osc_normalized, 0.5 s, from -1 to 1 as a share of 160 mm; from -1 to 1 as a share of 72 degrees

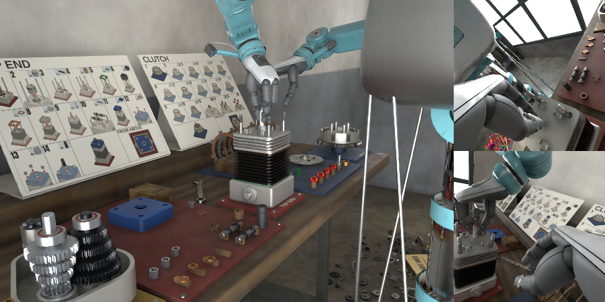R 515 -30 210, -32 39 -86, 51 84 19, 21, tips 15 29 125, 21 65 125, 4 65 125. L 412 111 194, 0 -1 -100, 100 -6 0, 0, tips 15 -37 124, 17 -57 125, 7 -45 63. Base. Camera -312 704 340, 80 -55 -23, -57 -82 -1

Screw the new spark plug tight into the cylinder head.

[0.000, 0.000, 0.000, 0.000, 0.000, 0.000, 0.57, 0.000, 0.000, 0.000, 0.000, 0.000, 0.000, 0.000, 0.000, 0.000, 0.001, 0.003, 0.001, -0.001, 0.001, -0.182, 1.00, -0.005, 0.006, 0.007, -0.001, -0.011, 0.004, 0.000, 0.000, 0.000, 0.000, 0.000, 0.000]
